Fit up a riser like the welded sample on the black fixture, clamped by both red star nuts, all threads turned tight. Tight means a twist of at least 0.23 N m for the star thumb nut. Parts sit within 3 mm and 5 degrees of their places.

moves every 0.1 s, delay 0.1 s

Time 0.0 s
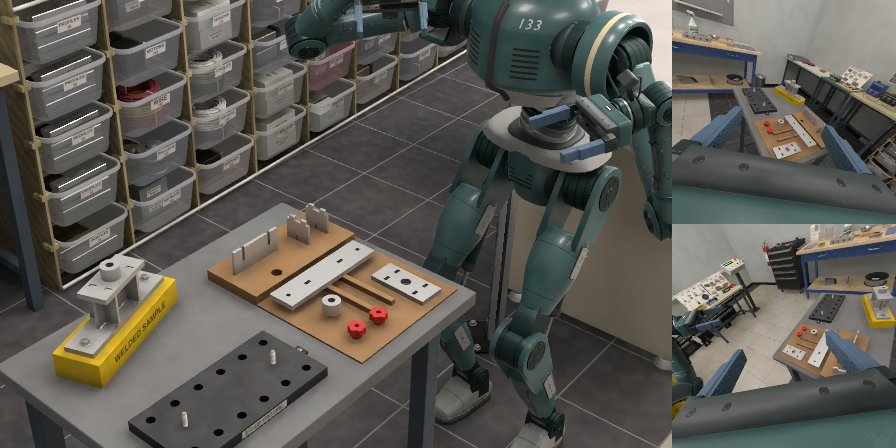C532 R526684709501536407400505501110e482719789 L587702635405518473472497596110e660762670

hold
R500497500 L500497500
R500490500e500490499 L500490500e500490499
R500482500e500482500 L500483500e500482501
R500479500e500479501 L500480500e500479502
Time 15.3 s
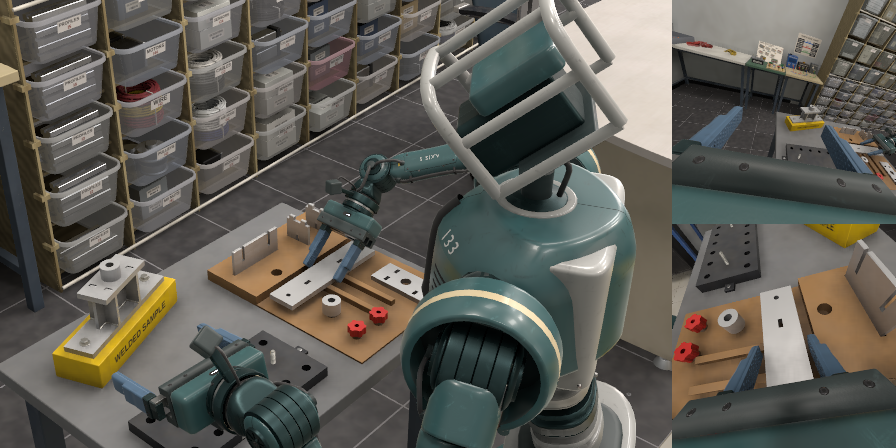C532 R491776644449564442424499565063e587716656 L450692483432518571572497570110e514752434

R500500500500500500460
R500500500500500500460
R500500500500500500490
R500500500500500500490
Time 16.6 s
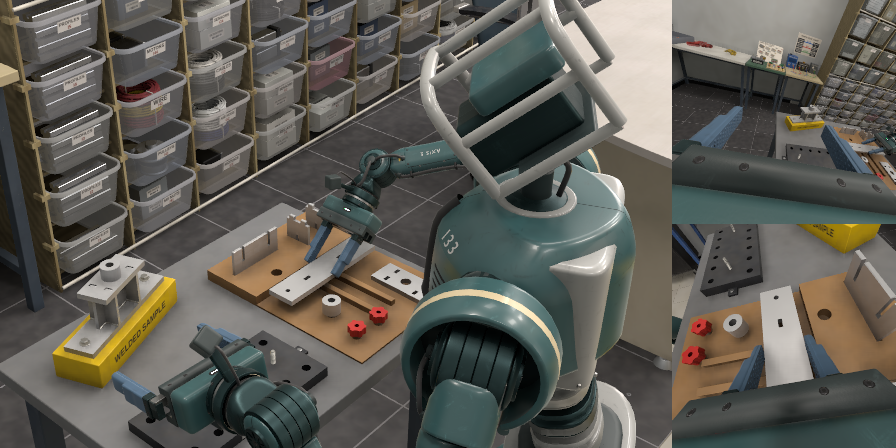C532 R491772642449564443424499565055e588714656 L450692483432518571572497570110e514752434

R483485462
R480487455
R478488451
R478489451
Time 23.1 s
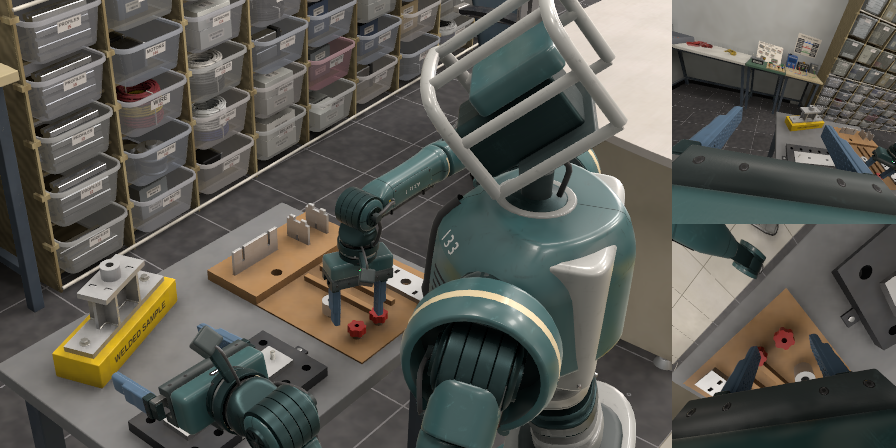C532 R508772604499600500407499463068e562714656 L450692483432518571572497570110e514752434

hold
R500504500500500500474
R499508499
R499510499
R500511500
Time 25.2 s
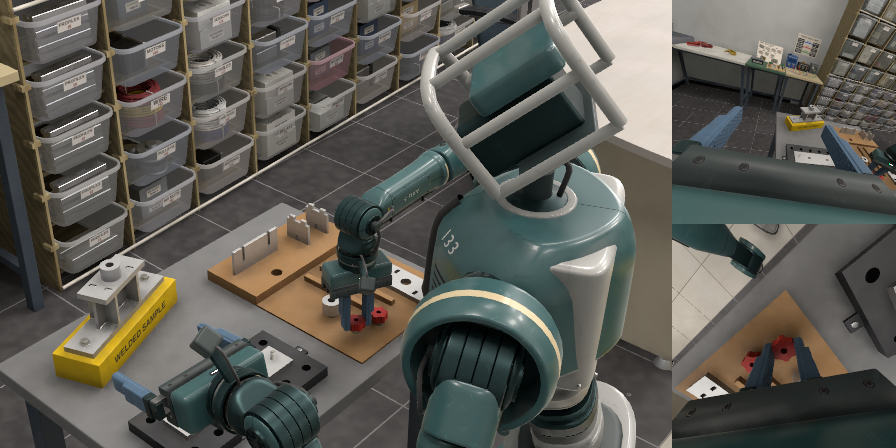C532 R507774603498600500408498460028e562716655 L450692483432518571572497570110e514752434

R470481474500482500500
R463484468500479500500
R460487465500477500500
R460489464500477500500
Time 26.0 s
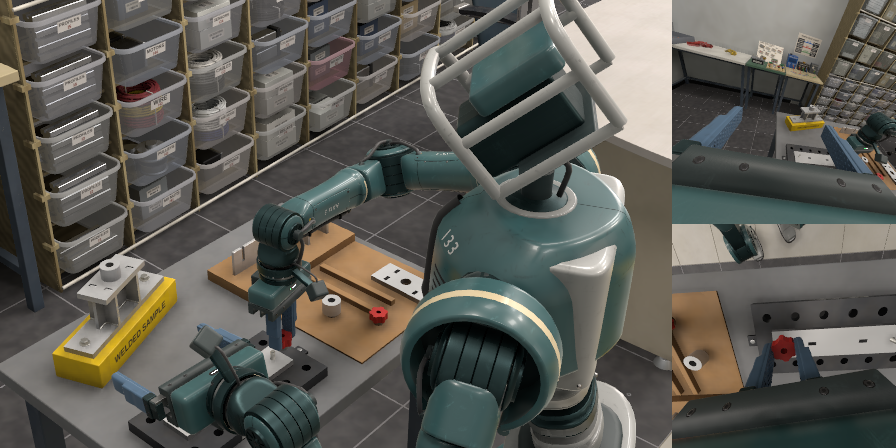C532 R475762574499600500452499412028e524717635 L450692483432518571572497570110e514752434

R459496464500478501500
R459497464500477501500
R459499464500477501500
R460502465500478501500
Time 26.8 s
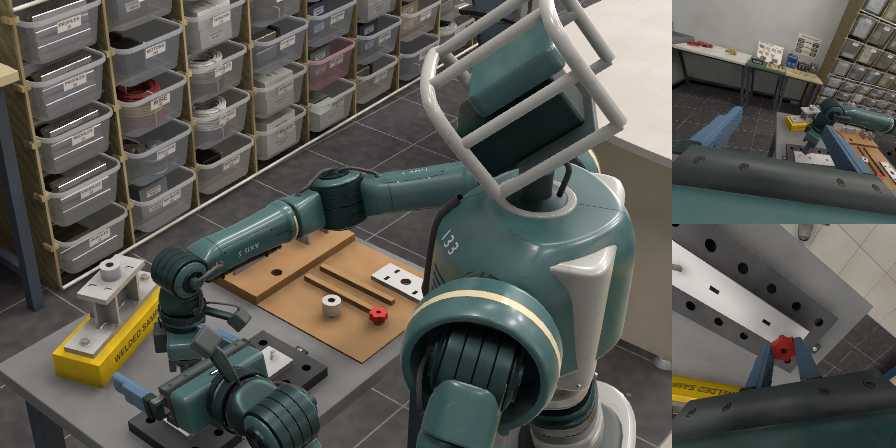C532 R443763545500600499513499401028e501708596 L450692483432518571572497570110e514752434

R494508497500496501500
hold
hold
R500500500
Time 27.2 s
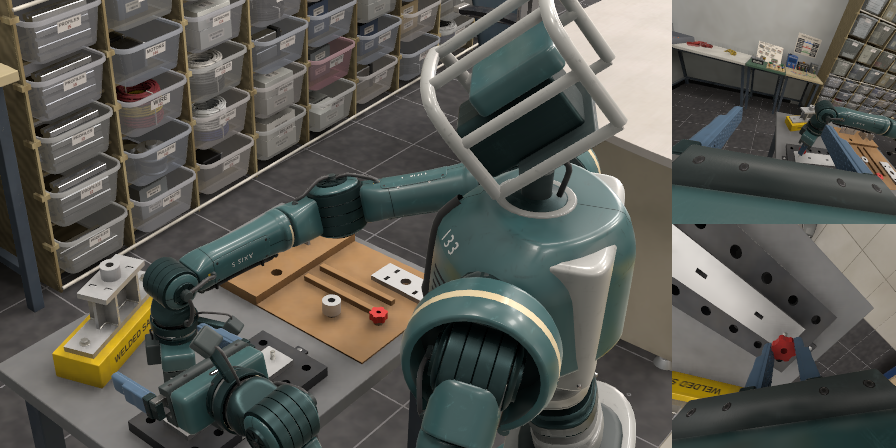C532 R441765543499600499519499402028e500709591 L450692483432518571572497570110e514752434

R500501500
R500504499
R500508499
R500507500
R500505500
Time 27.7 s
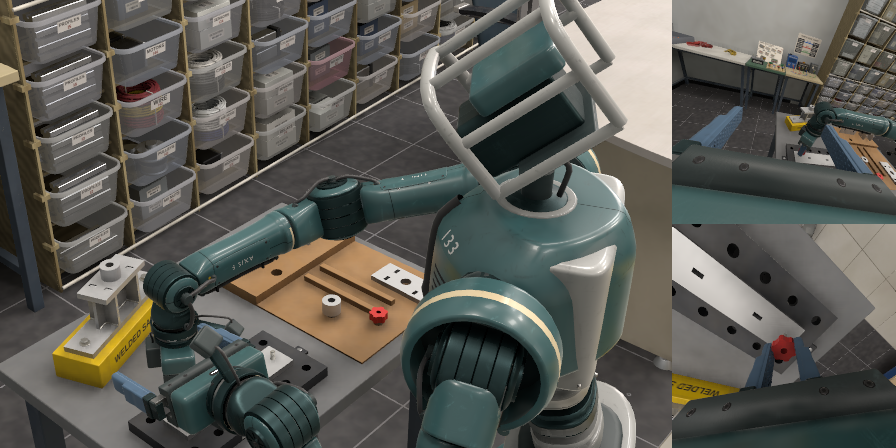C532 R441767543499600499518499402028e500710590 L450692483432518571572497570110e514752434

R500504500
R500503499
R500502500
hold
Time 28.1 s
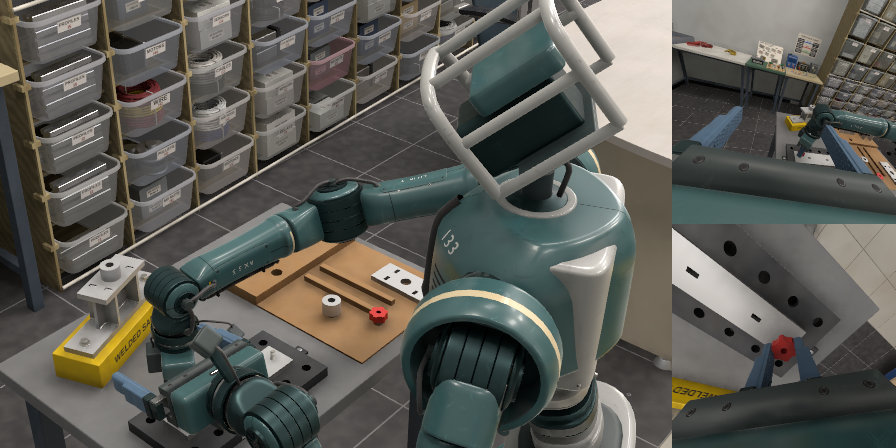C532 R441769543499600499518499402028e500710590 L450692483432518571572497570110e514752434

hold
hold
R500502500
R500504500
R500505499
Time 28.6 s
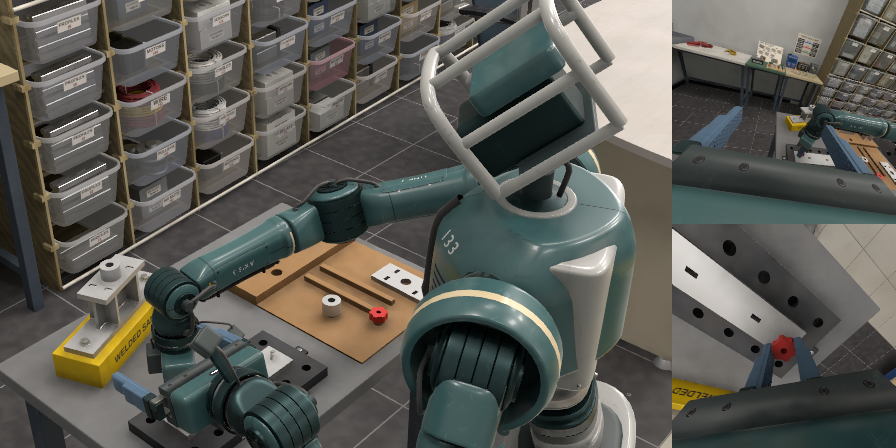C532 R441770543499600499518499402028e500711590 L450692483432518571572497570110e514752434

R500504499
R500502500
hold
hold
R500502500500522500500
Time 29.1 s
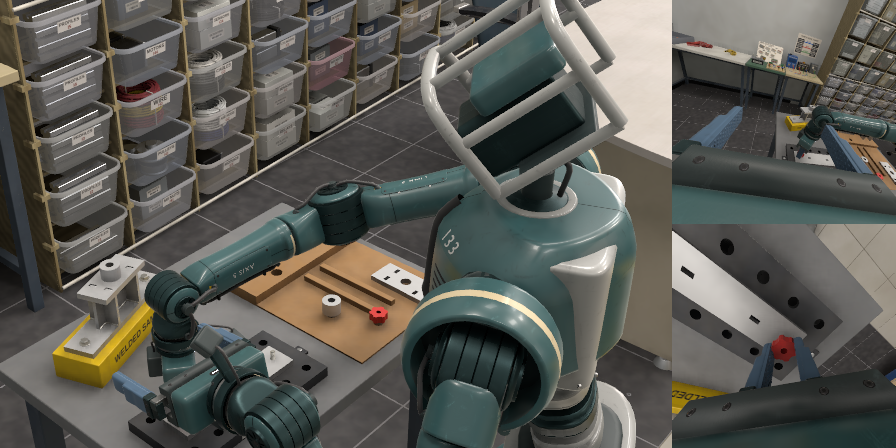C532 R441771543499600499518499402028e501711589 L450692483432518571572497570110e514752434

R500502500499544500500
R500502500499551500500
R500502500500551500500e502508497
R500502499500552500500
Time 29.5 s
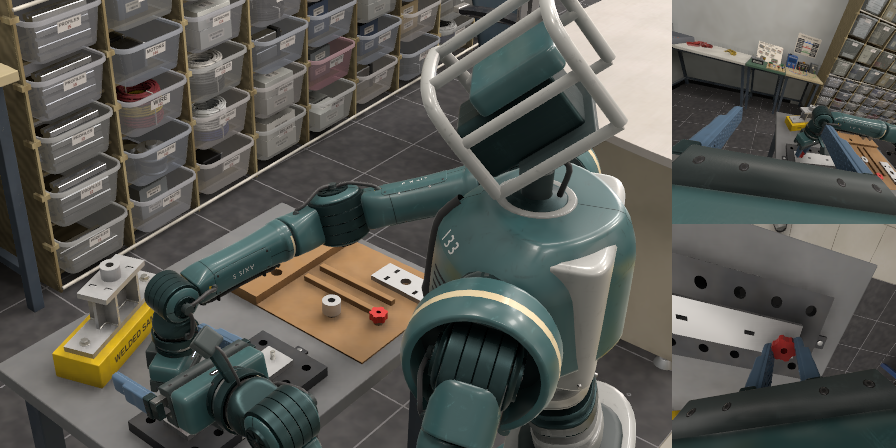C532 R441771543499600499467499406028e501712589 L450692483432518571572497570110e514752434

R500502499499552500500
R500502499499552500500
R500502499499552500500
R500502499499551500500
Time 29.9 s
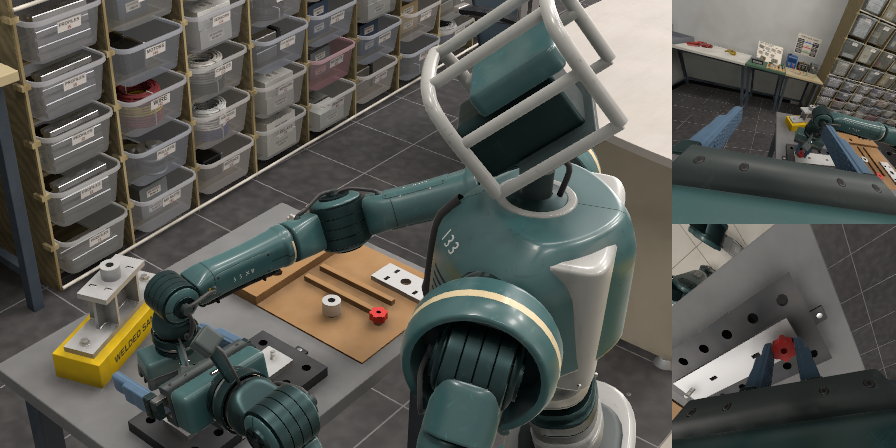C532 R441771543499600499410499457028e501714588 L450692483432518571572497570110e514752434

R500502499499551500500
R500501499500552500500
R500501499500552500500
R500501499499552501500e502509498
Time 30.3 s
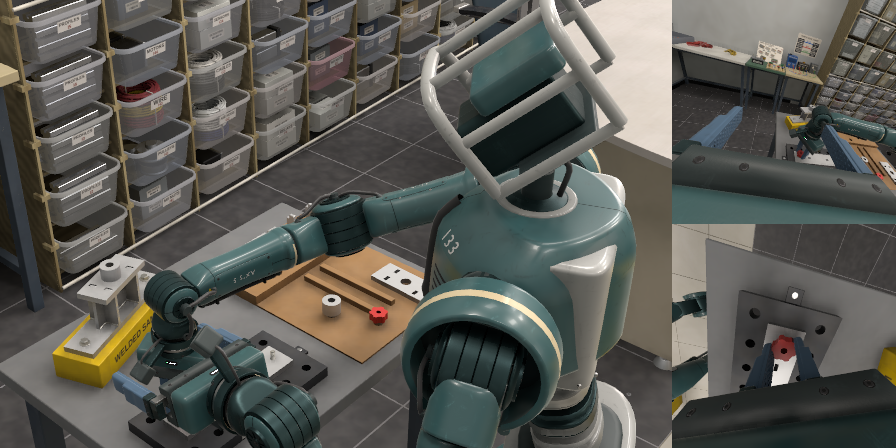C532 R441771543500600499405500533028e502716587 L450692483432518571572497570110e514752434

R500501499500552501500
R500501499500552500500
R500501499500552500500
R500501499500552500500
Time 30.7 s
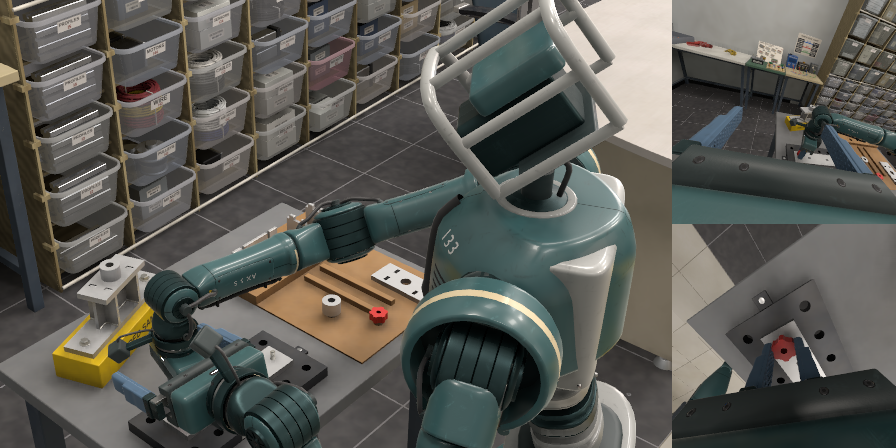C532 R441771543500600499457501590028e503718587 L450692483432518571572497570110e514752434

R500501499500551500500
R500501499500551500500e503508495
R500501499500551500500
R500501499500551500500
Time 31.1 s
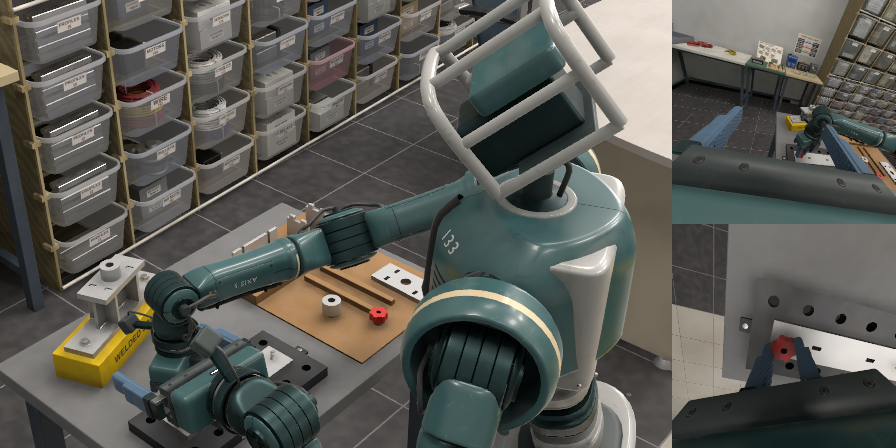C532 R441771543500600499533501594028e504721585 L450692483432518571572497570110e514752434

R500501499500552500500e501501499
R500501499500552500500
R500501499500551500500e500500500
R500501499500551500500
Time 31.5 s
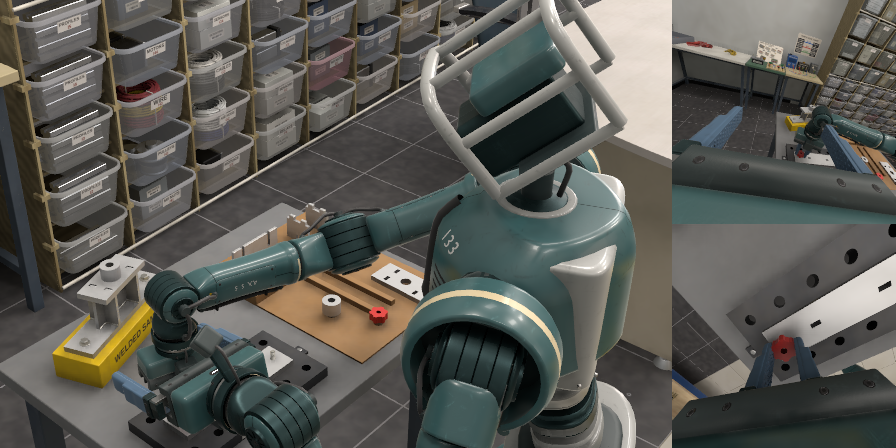C532 R441771543500600499590501543028e504722584 L450692483432518571572497570110e514752434

R500501499500551500500
R500501499500551500500
R500501499500547500500
R500501499500529500500
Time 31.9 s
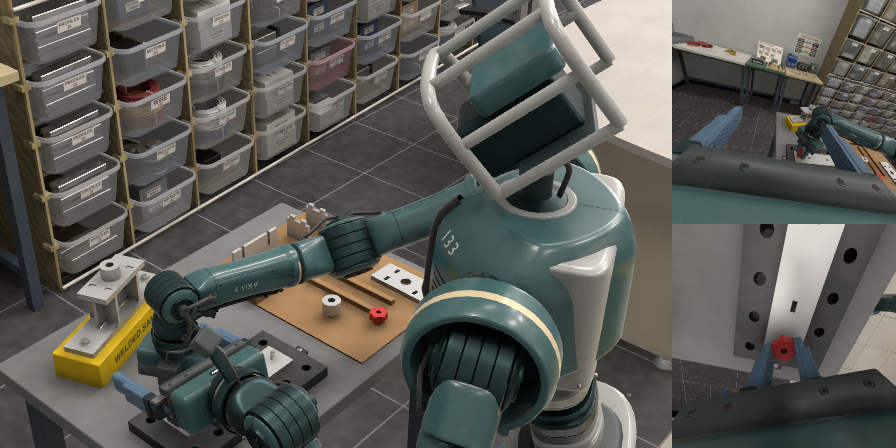C532 R441771543500600499594500467028e505723583 L450692483432518571572497570110e514752434

R500500499500510500500
hold
hold
R500501499500500500511
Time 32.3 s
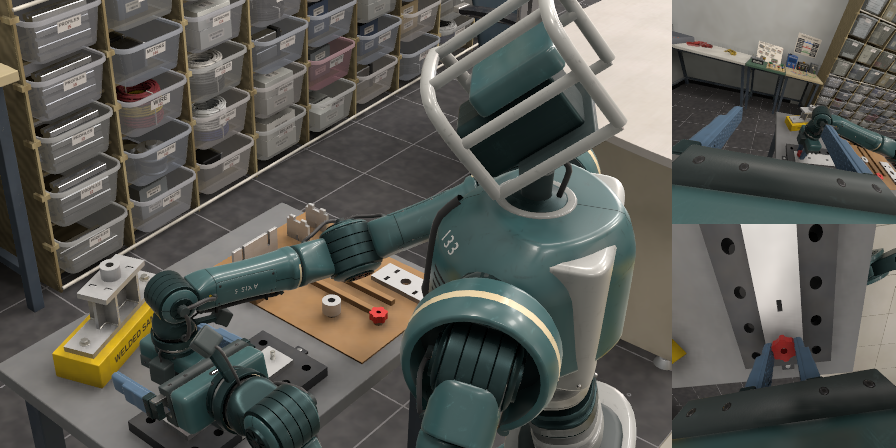C532 R441771543500600499582500443028e505724583 L450692483432518571572497570110e514752434

hold
hold
hold
R500500500500496501500
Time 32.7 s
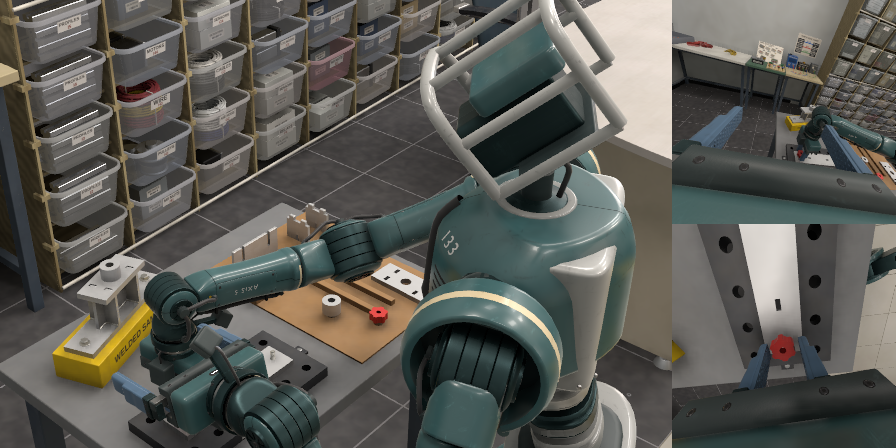C532 R441772543500600499582500443039e505724582 L450692482432518571572497570110e514752434

R500500500500477501500
R500500501500457500500
R499499501500449500500
R499499500500448500500
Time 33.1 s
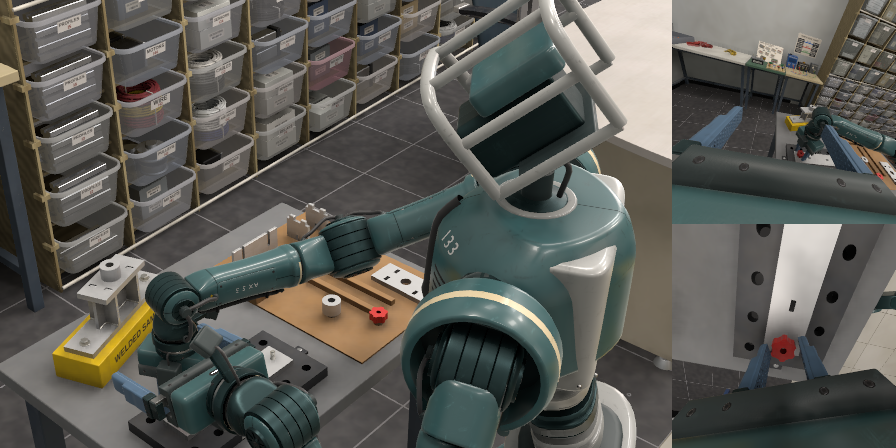C532 R441772543499600499599501484039e505723584 L450692483432518571572497570110e514752434

R500500500500448500500
R500500500500448500500
R500500500500448500500
R500500500500448500500
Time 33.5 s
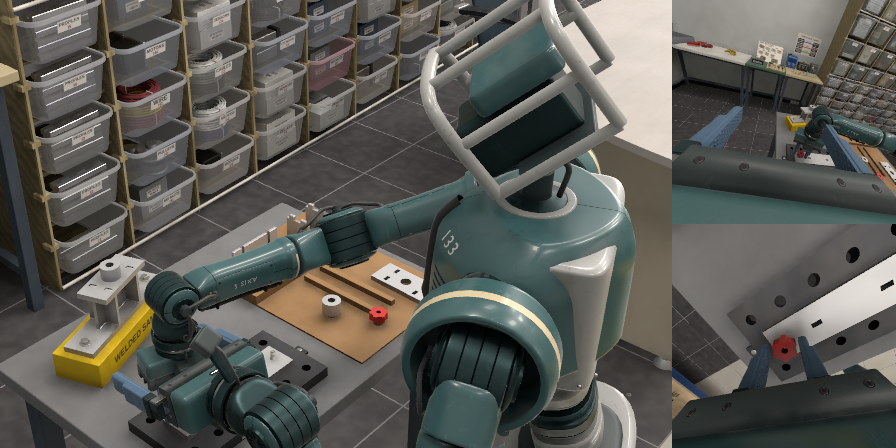C532 R441771543499600499580502560039e503720586 L450692483432518571572497570110e514752434

R500500500500447500500
R500500500500447500500
R500500500500448500500
R500500501500448500500e500498501
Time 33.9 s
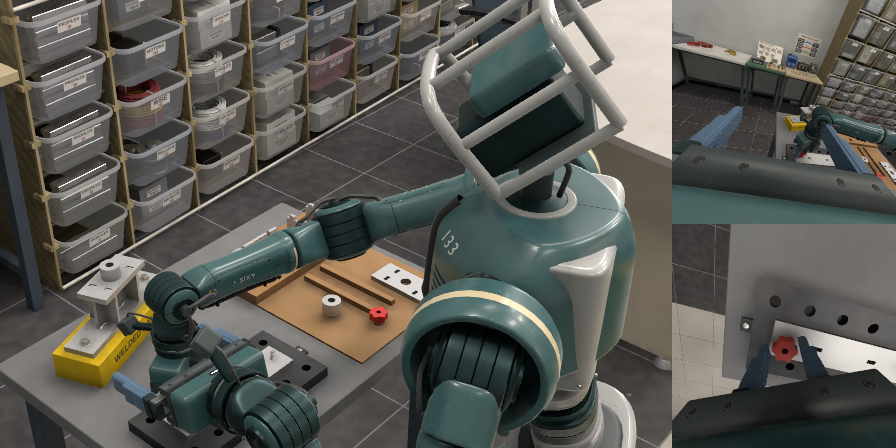C532 R441771543499600499512501599039e502717587 L450692483432518571572497570110e514752434

R500500501500448500500
R500500500500448500500
R500500500500448501500
R500500500500447500500
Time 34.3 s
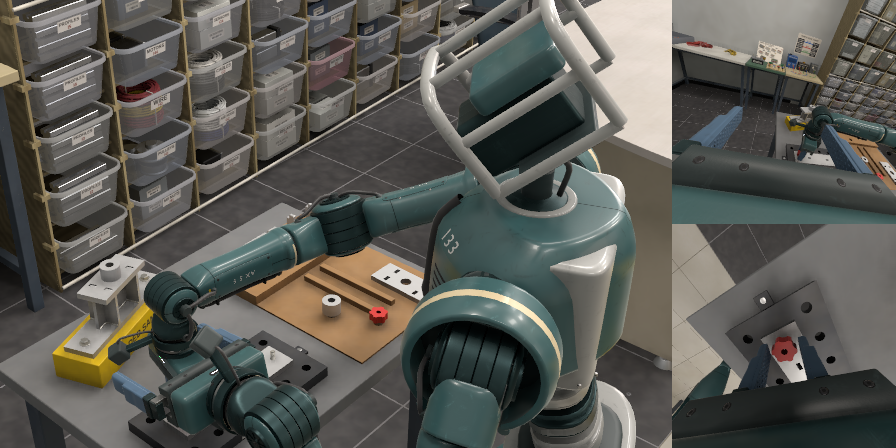C532 R441772543499600499437501578039e502715588 L450692483432518571572497570110e515752434

R500500500500447500500
R500500500500448500500
R500500501500448500500
R500499500500448500500
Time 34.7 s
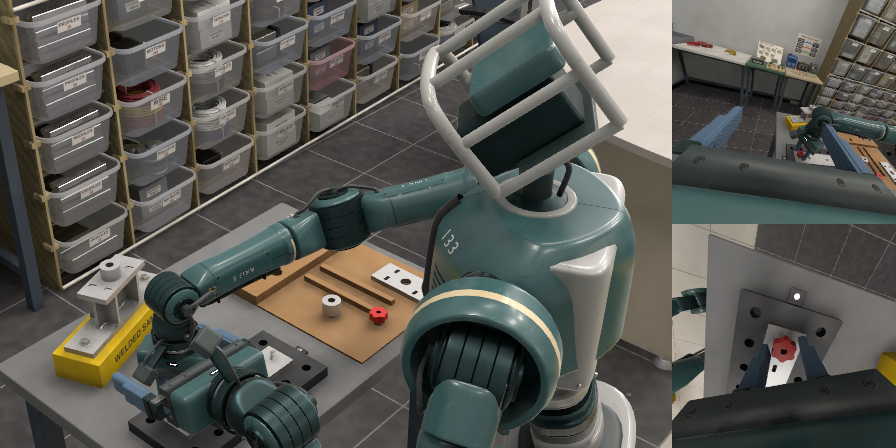C532 R441772543499600499400499509039e501713589 L450692483432518571572497570110e515752434

R500500500500448500500
R500500499500447500500e500499500
R499500500500447500500
R500500500500448500500
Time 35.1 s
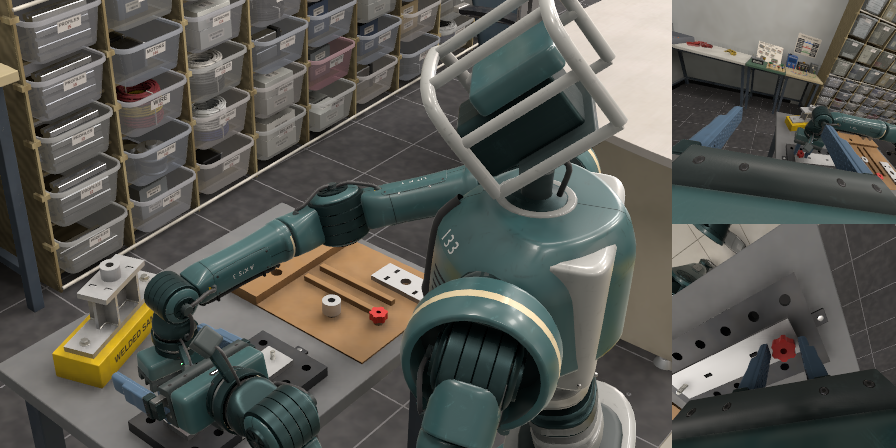C532 R441772543499600499425499434039e501712589 L450692483432518571572497570110e515752434

R500500500500448500500
R500500500500451500500
R500500500500470500500
R500500500500490500500
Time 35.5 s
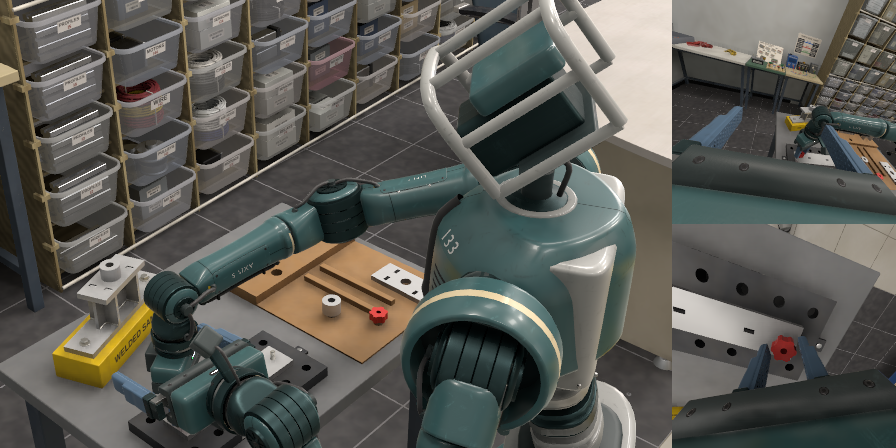C532 R441772543499600499489498401039e500710589 L450692483432518571572497570110e514752434

hold
hold
R500500500500500500461
hold
hold
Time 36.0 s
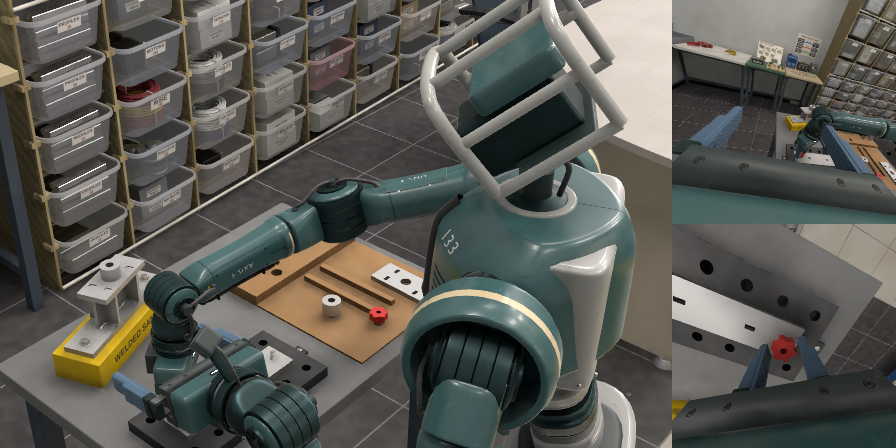C532 R441772543499600499493499400036e500710589 L450692483432518571572497570110e514752434

hold
R500500500500504500500
R500500500500523500500
R500500500500543500500
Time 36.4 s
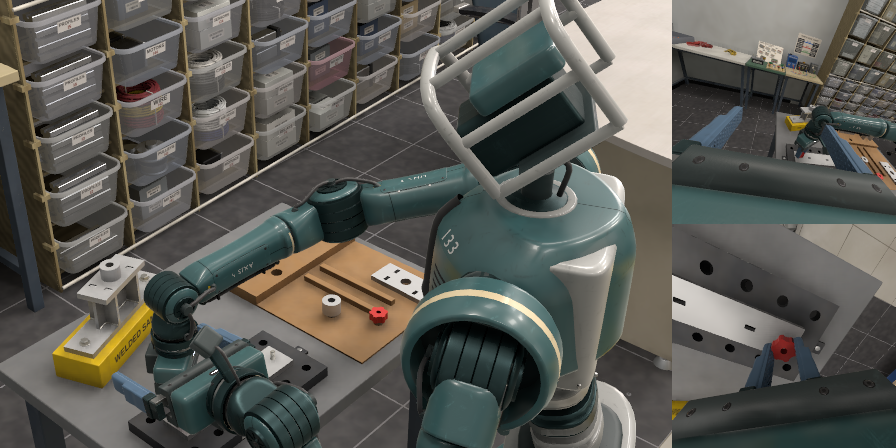C532 R441772543499600499490498400028e500710589 L450692483432518571572497570110e514752434

R500500500500551500500
R500500500500552500500e501506498
R500500499500552500500
R500500499500552500500
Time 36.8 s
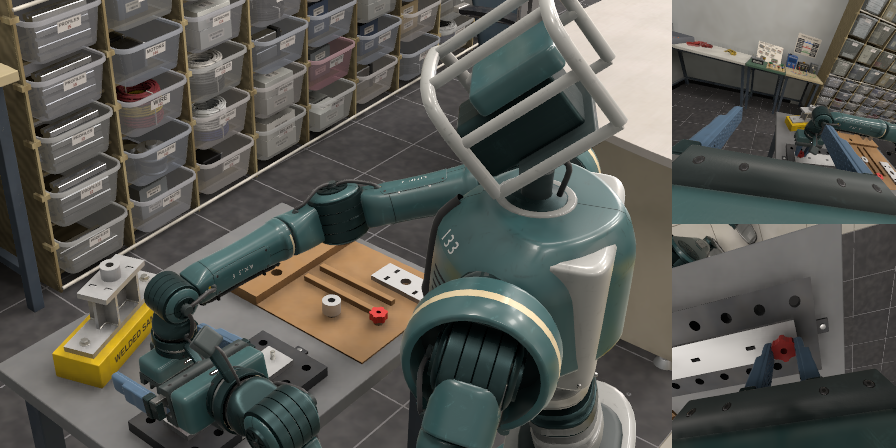C532 R441772543499600499427499432028e501712589 L450692483432518571572497570110e515752434

R500500499500552500500
R500500499500553500500
R500500499500553500500
R499500499500552500500
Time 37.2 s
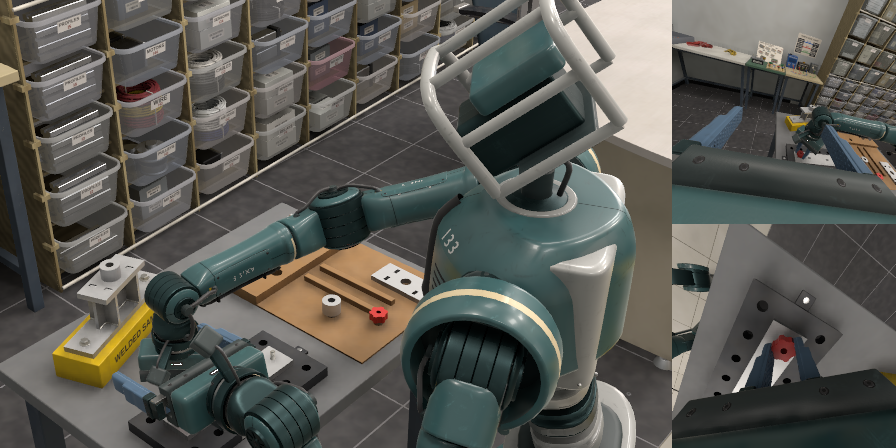C532 R441772543499600499400499505028e501713589 L450692483432518571572497570110e515752434

R499500499499552500500
R499500499499553500500e502507498
R499500499500553500500
R499500499500552500500
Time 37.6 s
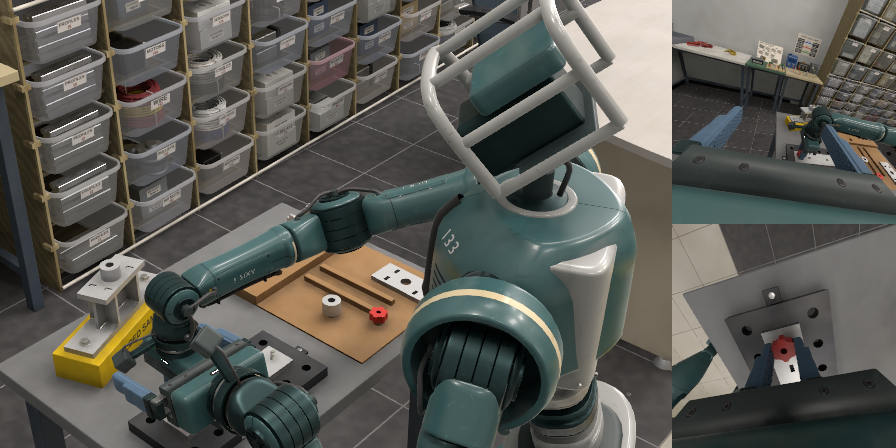C532 R441772543499600499435500576028e502715588 L450692483432518571572497570110e515752434

R499500499499552500500
R499500499499553501500
R499500499500553501500
R499500499500552500500
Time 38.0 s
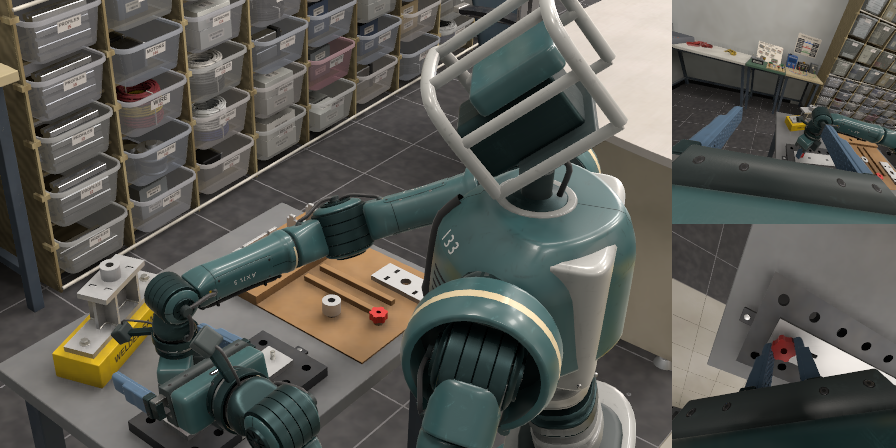C532 R441772543499600499509501600028e502717587 L450692483432518571572497570110e514752434

R499500499499552500500e503508496
R499500499500553501500
R499500499500553500500
R499500499499552500500
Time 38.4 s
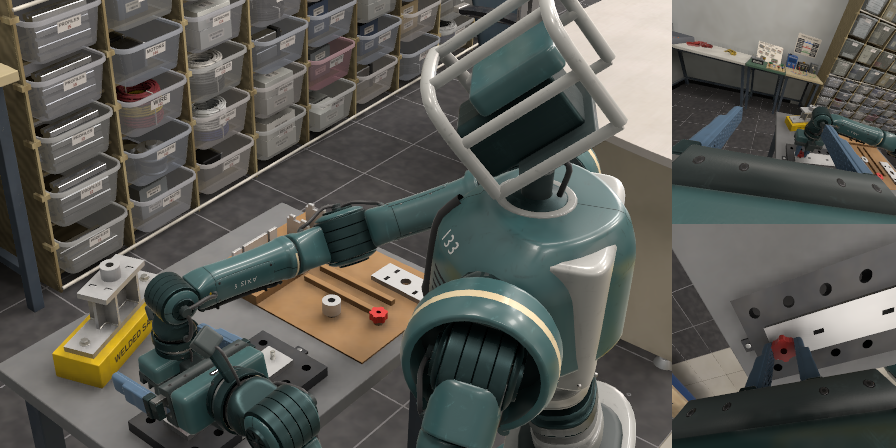C532 R441772543500600499578501562028e503720586 L450692483432518571572497570110e514752434

R499500499500552501500
R500500499500553500500
R500500499499553500500
R500500499500548501500
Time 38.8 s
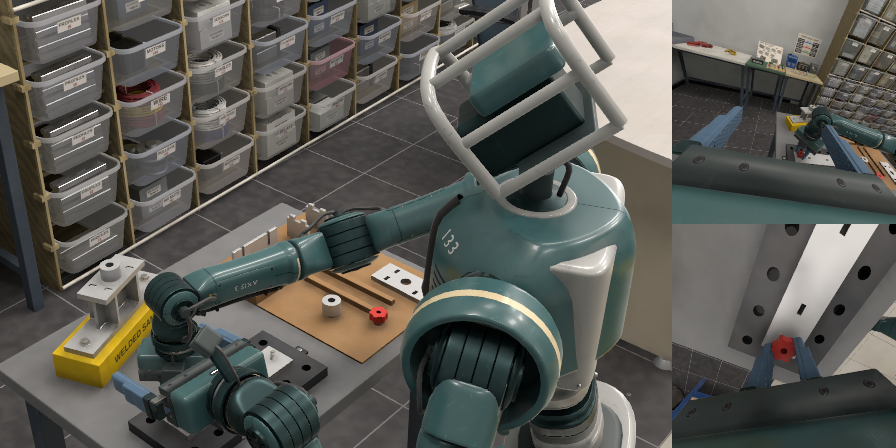C532 R441772543500600499599500486028e504722584 L450692483432518571572497570110e514752434

R500500499500530500500
hold
hold
hold
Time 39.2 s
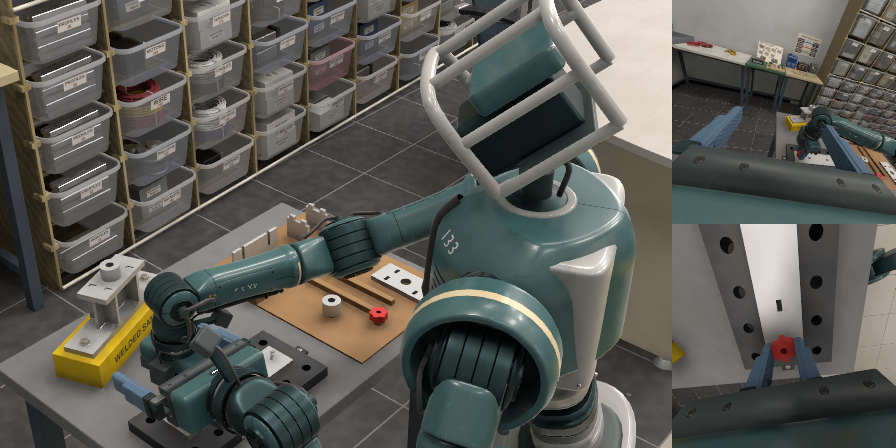C532 R441772543500600499582500443028e505723583 L450692483432518571572497570110e514752434

R500500499500500500511
hold
hold
hold
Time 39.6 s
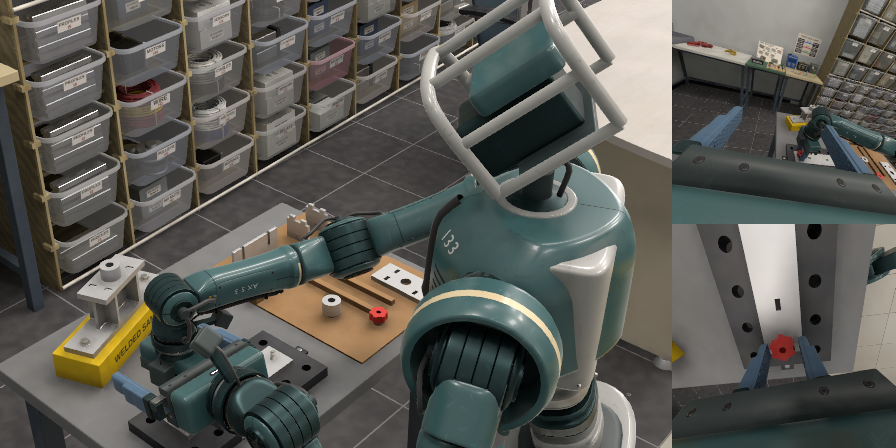C532 R441772543500600499582500443039e505723583 L450692482432518571572497570110e514752434

R500500501500488500500
R500500501500466500500e500499503
R500500500500452500500
R500500500500448500500
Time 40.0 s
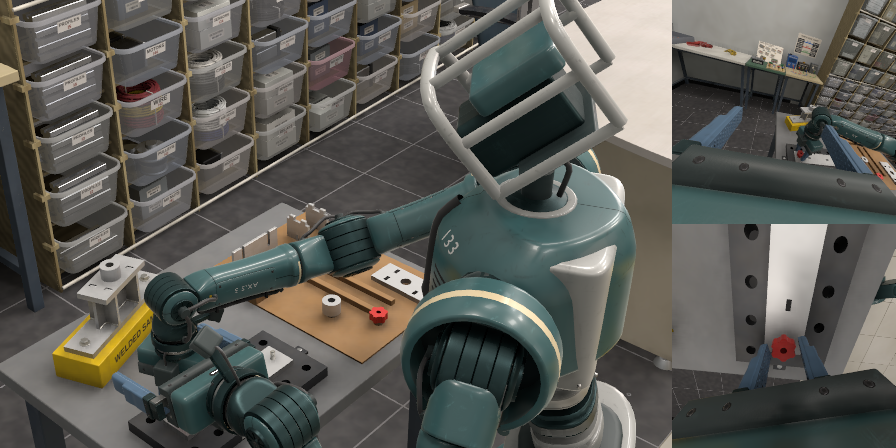C532 R441772543499600499596500473039e504723584 L450692483432518571572497570110e514752434

R500500500500448500500
R500500500500448500500
R500500500500448500500
R500500501500447500500
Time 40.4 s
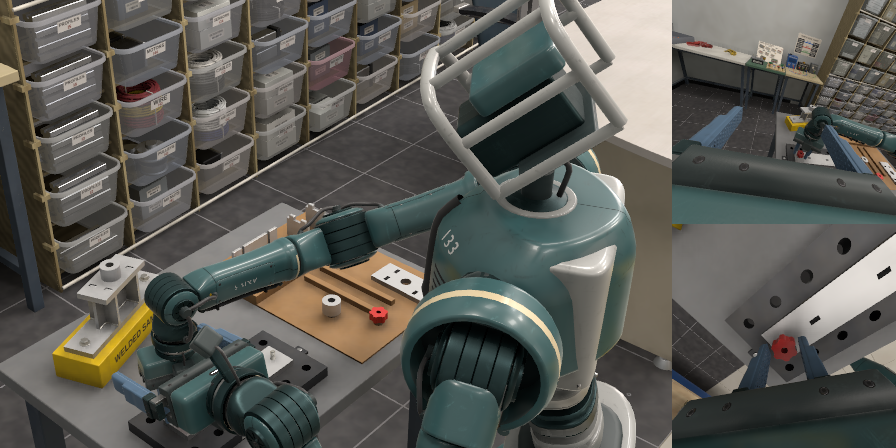C532 R441772543499600499586501551039e503720585 L450692483432518571572497570110e514752434

R500499501500447500500
R500500500500448500500e499497502
R500500500500448500500
R500500500500448500500
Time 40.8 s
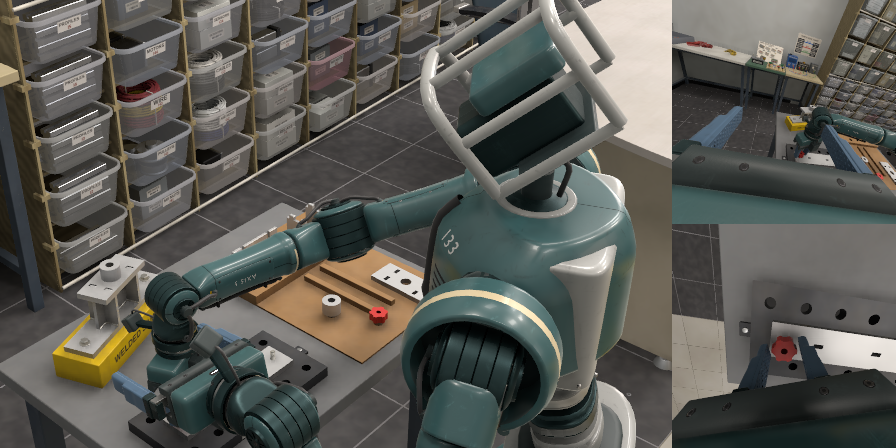C532 R441772543499600499523501597039e503718587 L450692483432518571572497570110e514752434

R499500500500448500500
R500500500500448500500
R500500500500447500500
R500500500500447500500
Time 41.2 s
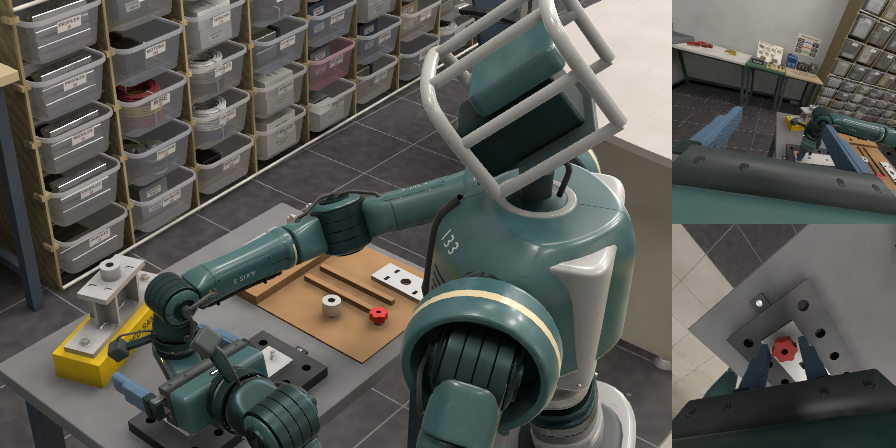C532 R441772543499600499446500584039e502715588 L450692483432518571572497570110e514752434

R500500500500448500500
R500500500500448500500e500499501
R500500500500448500500
R500500500500448500500
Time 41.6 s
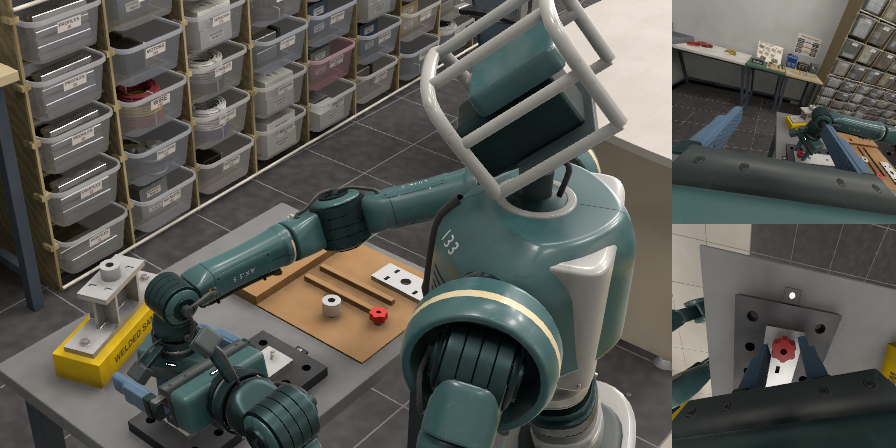C532 R441772543499600499402499519039e501714589 L450692483432518571572497570110e514752434

R499499501500447500500
R500500500500447500500
R500500500500448500500
R500500500501448500500
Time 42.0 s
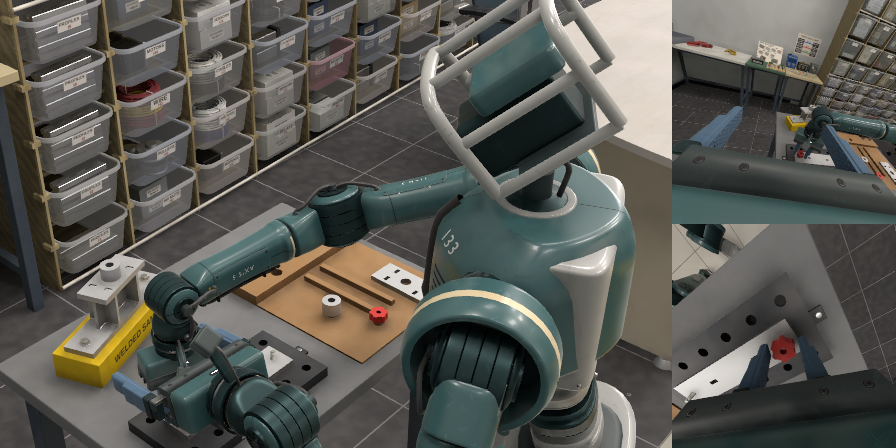C532 R441772543499600499418499442039e501712589 L450692483432518571572497570110e514752434

R500500500500448500500
R500500500500448500500
R500500500500460500500
R500500500500481500500
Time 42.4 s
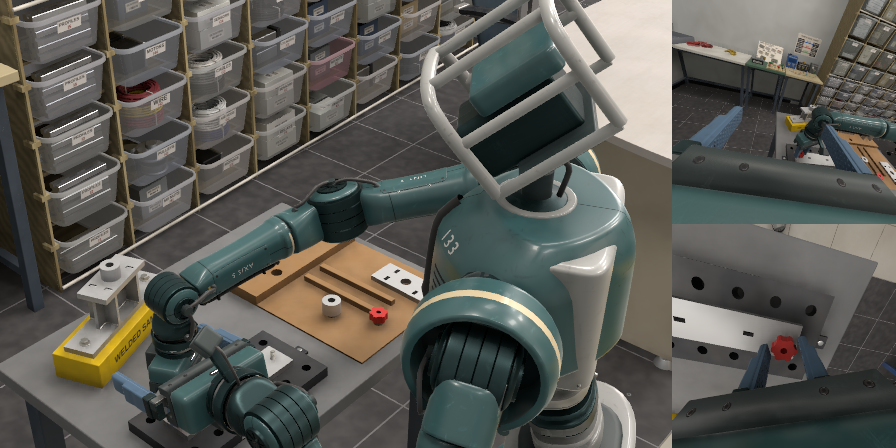C532 R441772543499600499482499402039e500710590 L450692483432518571572497570110e514752434

R500500500500495500500
hold
hold
R500500500500500500461
hold
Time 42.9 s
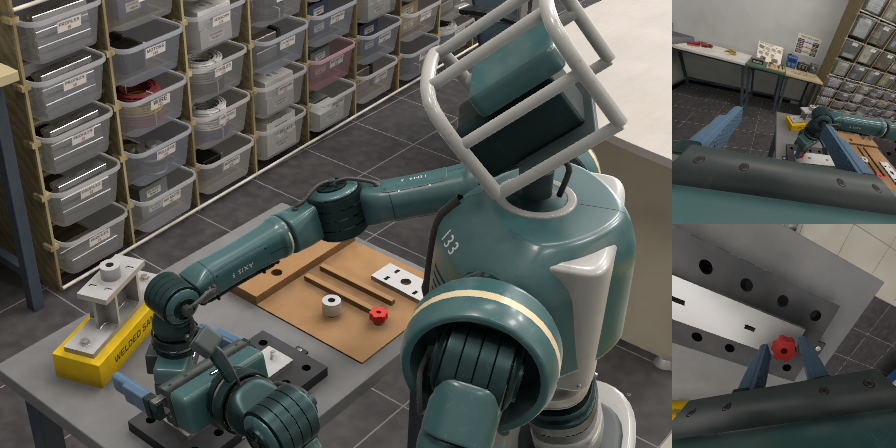C532 R441772543499600499492499400039e500710590 L450692483432518571572497570110e514752434

hold
hold
hold
hold
R500500500500512500500
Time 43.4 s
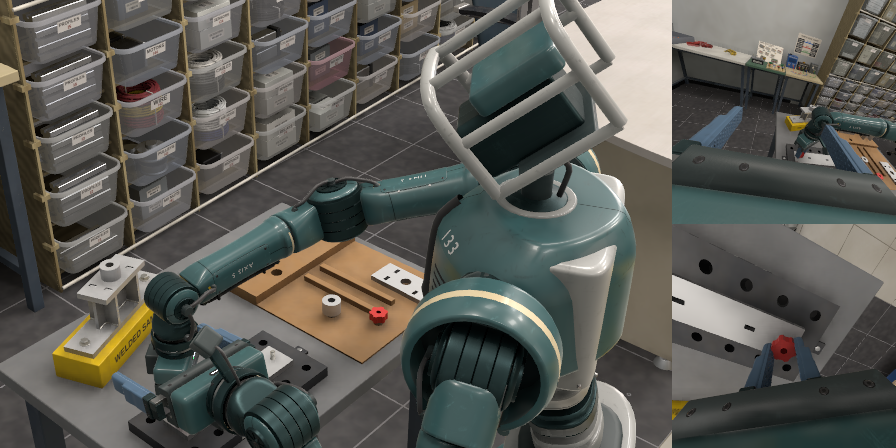C532 R441772543499600499492499400028e500710590 L450692483432518571572497570110e514752434

R500500500500534500500e500504498
R500500500500548500500
R500500500500552500500
R500500499500552500500
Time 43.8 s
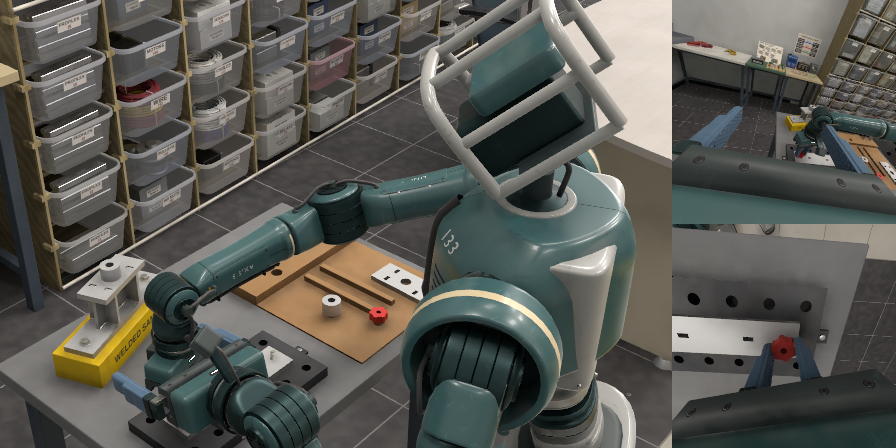C532 R441772543499600499450499413028e501711589 L450692483432518571572497570110e514752434

R500500499500552500500
R500500499499552500500e502506500
R500500499499553500500
R500500499500553500500
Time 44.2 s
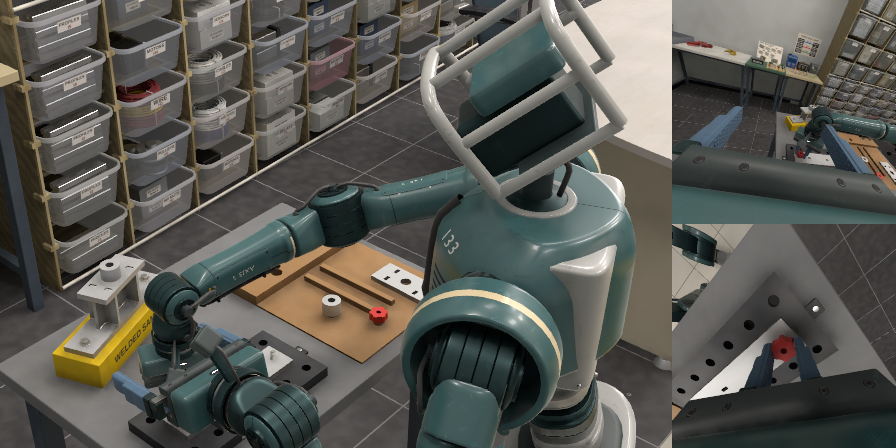C532 R441772543499600499403499475028e501712589 L450692483432518571572497569110e514752434

R500500499500552500500
R499500499499552500500
R499500499499552500500
R499500499500553501500e502507498
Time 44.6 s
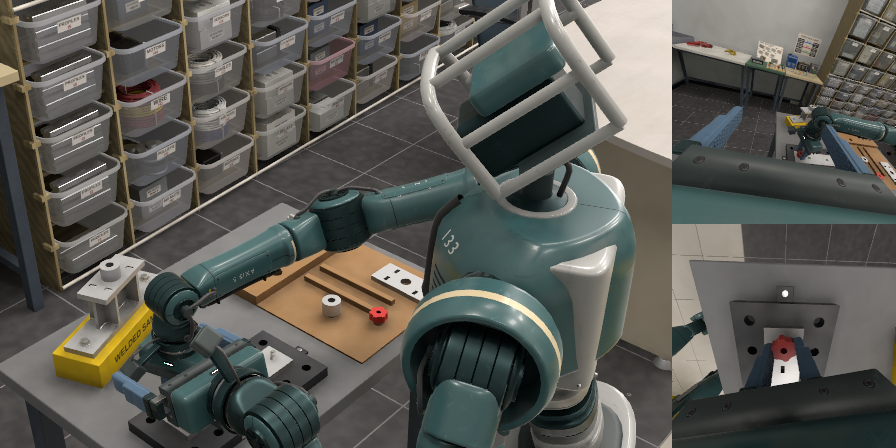C532 R441772543500600499415500553028e501714588 L450692483432518571572497570110e514752434

R499500499500553501500
R499500499499552501500
R499500499499552501500
R499500499500552500500
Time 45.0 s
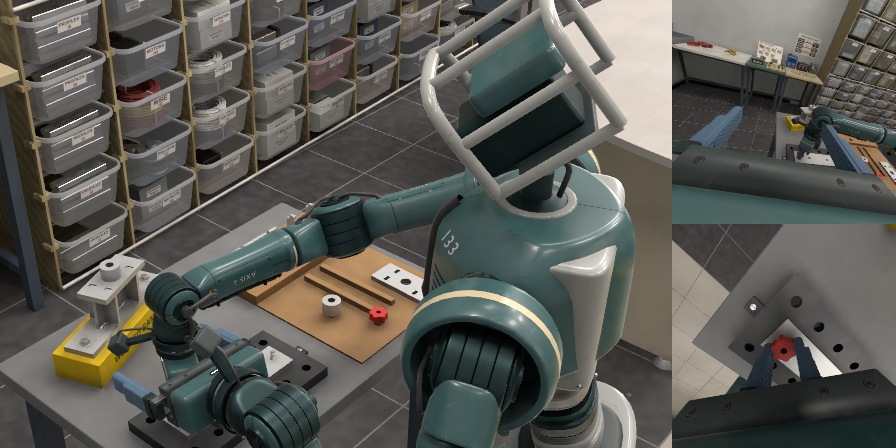C532 R441772543500600499479501598028e502717588 L450692483432518571572497570110e514752434

R499500499500553500500
R499500499500553501500
R499500499500552501500
R499500499500552501500e503508495
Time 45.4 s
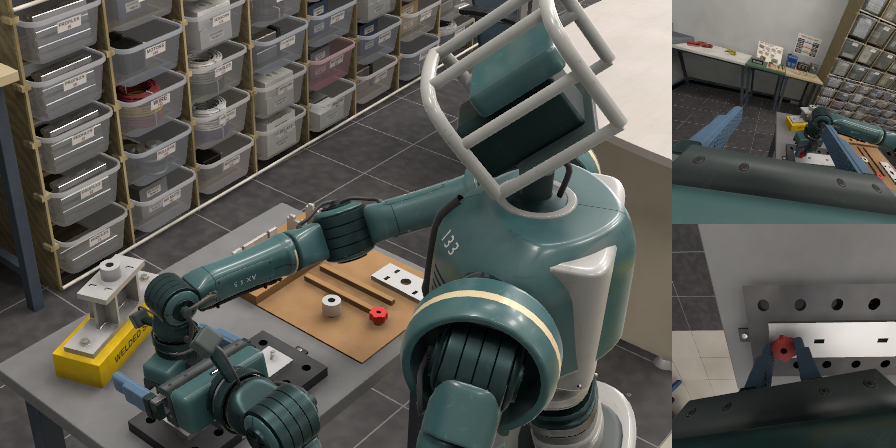C532 R441772543500600499556501583028e503718587 L450692483432518571572497570110e514752434

R499500500500552500500
R499500500500552500500
R499500500500553501500
R500500500500553501500
